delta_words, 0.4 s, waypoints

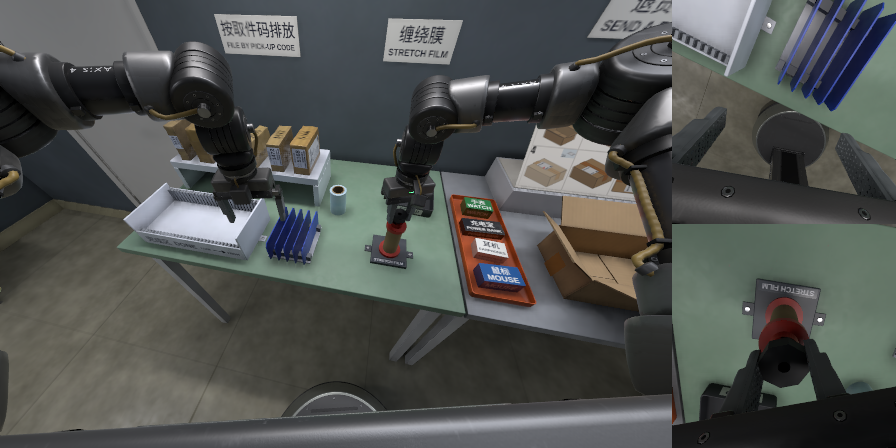R 170 435 419, 0 100 0, -98 0 -18, 40. L -190 385 375, 0 100 0, 100 0 5, 110. Base. Camera 598, 0 74 67, 100 0 0

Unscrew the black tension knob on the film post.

R right 0 ccw 51 close 11 L right 0 B500500500
